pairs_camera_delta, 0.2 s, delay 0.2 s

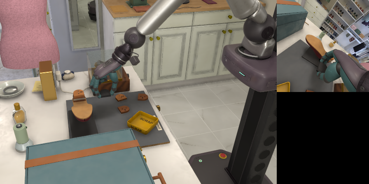R -125 3 1081, -4 84 54, -96 12 -26, 33, tips 16 23 124, 24 71 126, 6 71 125, -10 43 56, -22 41 51. Camera 734, 2 -84 -54

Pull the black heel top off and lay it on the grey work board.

position x=+28 y=+85 z=+52 rotation rx=+0.4 ry=+0.6 rz=-0.9 grip=-15 thumb thumb_x=+0 thumb_y=+11 thumb_z=-2 index index_x=-1 index_y=-5 index_z=-1 middle middle_x=+0 middle_y=-5 middle_z=-1 ring ring_x=+0 ring_y=+0 ring_z=+0 little little_x=+0 little_y=+0 little_z=+0
